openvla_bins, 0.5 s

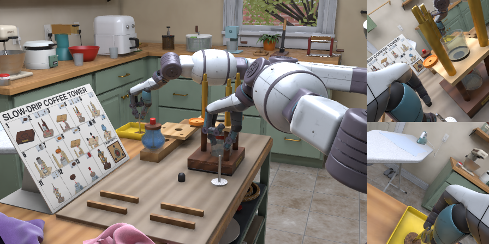R -181 -29 1689, -9 94 33, -91 -21 37, 0, tips 21 46 153, 24 69 155, 9 56 79. L 108 59 1204, -8 94 34, 83 26 -50, 11, tips 22 -36 153, 23 -80 154, 8 -55 93. Base. Camera 559, 0 -96 -30

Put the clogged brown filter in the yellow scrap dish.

128 127 126 128 128 128 0 125 119 130 127 137 131 128 128 128 130 158 137 128 127 126 25 128 128 128 128 128 128 128 128 128 128 128 128
